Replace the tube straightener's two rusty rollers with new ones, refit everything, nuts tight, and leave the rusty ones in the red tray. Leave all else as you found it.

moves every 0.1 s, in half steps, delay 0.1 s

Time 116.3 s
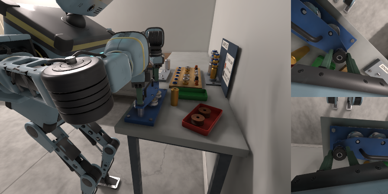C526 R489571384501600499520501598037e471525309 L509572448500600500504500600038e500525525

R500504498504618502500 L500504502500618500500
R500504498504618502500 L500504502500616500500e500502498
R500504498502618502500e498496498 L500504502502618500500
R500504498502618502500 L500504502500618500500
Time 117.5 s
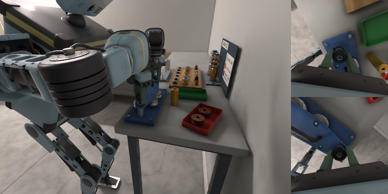C526 R489572384501600499534498406037e470521309 L509572448500600500548500412038e500527524

R498504500504618502500 L500504502500618500500
R498504500504616502500e496496494 L500504502500616500500
R498504500504616502500 L500504502500616498500
R498502500504618502500 L500502502500618500500e500502498
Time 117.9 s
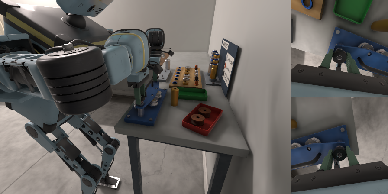C526 R489572383501600499450499413037e470519309 L509572448500600500464500407038e500527524

R498502500504614502500e496492496 L500502502502614500500
R498500500504592500500 L500500502500592500500
R498500500502564500510 L500500502500564500510
R498498500502534500500 L500498502502534500500
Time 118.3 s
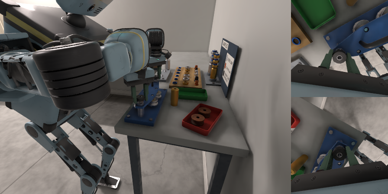C526 R489572383500600499407500464037e470518309 L509572448500600500413500450038e500527525

R500498502502512500500
L500498498500502500500
R500500500500492500500 L500500498500492500500
R500500500500452498500 L500500500500452500500
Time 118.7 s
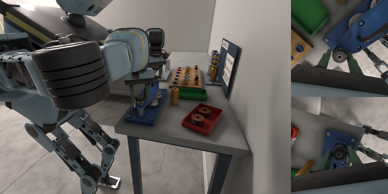C526 R489571384500600500402500478047e470518308 L509572448500600500407500463048e500527524

R500500500500408498500 L500500500500408500500e500494500
R500500500500388500500 L500500500500388500500
R500500500500384500500e500502500 L500500500500384500500
R500500500500382498500 L500500500500382500500
